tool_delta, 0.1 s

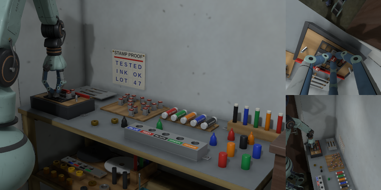R -357 419 1422, -2 100 2, -81 -2 59, 13, tips 0 -13 146, 13 8 146, -14 8 146. Base. Camera 517, 0 29 96, 100 -1 0

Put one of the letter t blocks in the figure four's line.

R500500503500500500487t500508496i486496493m514493492 B500500500
